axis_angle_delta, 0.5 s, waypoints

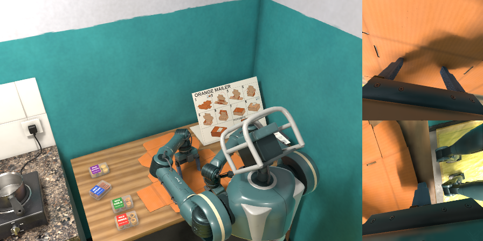R 294 -8 17, 9 -28 -96, -99 2 -10, 0. L 496 18 17, -30 0 -96, 1 -100 0, 96. Base. Camera -595 666 1252, 71 -40 -58, -51 -86 -3

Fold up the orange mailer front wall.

right position: 0.3 0.1 0.8; rotation: 0.12 -0.98 -0.13 16.7
left position: -0.2 0.1 -0.9; rotation: -0.79 0.51 -0.33 1.0; gripper: 9.6
base: -0.1 0.0 0.0
